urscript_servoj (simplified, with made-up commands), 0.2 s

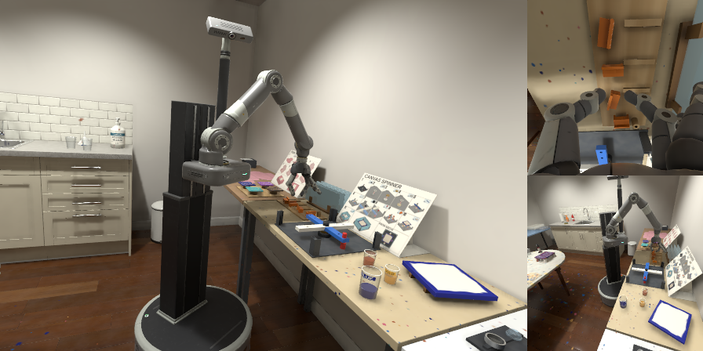R joints -64 35 1 109 -13 43 6, 277 470 102, 1 -1 -100, 64 77 0, 31, tips 0 -28 176, 30 125 157, 0 26 178, -30 122 159. Torso joints 810. Base. Camera 961 -1026 516, -51 83 -20, 84 54 10
servoj([-1.1253, 0.6071, 0.0205, 1.8984, -0.2288, 0.7437, 0.1043])
rq_move(203)
set_thumb([0.000, -0.028, 0.176])
set_index([0.030, 0.125, 0.157])
set_middle([0.000, 0.026, 0.178])
set_ring([-0.030, 0.122, 0.159])
set_torso([0.810])
set_base([0.000, 0.000, 0.0000])

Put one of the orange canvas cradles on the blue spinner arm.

servoj([-1.1304, 0.6551, 0.0513, 1.8794, -0.2407, 0.7081, 0.0602])
set_index([0.030, 0.124, 0.157])
set_ring([-0.030, 0.125, 0.157])
set_base([0.000, 0.000, -0.0004])
